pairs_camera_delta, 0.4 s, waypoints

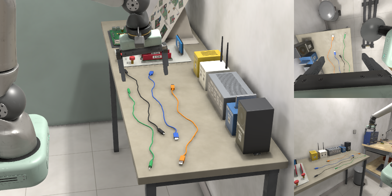R -7 -70 1389, 10 83 55, -99 15 -4, 110. Base. Camera 893, -2 -89 -46

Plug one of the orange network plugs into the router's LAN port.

position x=+0 y=+0 z=+0 | base forward=+0 left=+116 turn_left=+0.0
